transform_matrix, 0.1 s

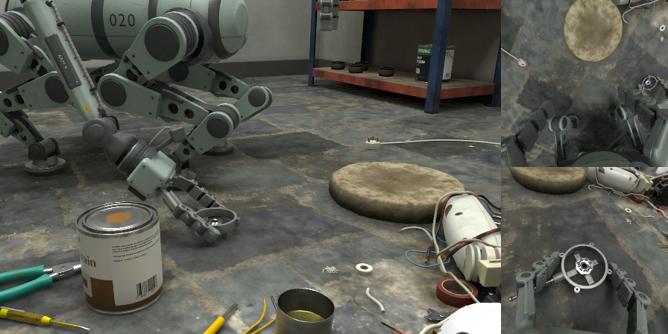R 335 -345 20, 75 17 -64, 22 -98 0, 90. L 481 -10 335, 0 0 -100, 0 -100 0, 116. Camera 594 -1053 361, -25 92 -31, 96 26 1
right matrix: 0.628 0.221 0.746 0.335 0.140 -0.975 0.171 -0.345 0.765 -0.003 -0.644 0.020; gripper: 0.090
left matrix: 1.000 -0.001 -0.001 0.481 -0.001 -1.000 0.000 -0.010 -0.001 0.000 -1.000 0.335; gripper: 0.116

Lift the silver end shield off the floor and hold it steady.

right matrix: 0.614 0.280 0.737 0.350 0.191 -0.960 0.206 -0.342 0.766 0.014 -0.643 0.040; gripper: 0.081
left matrix: 1.000 -0.001 0.000 0.481 -0.001 -1.000 0.000 -0.010 0.000 0.000 -1.000 0.335
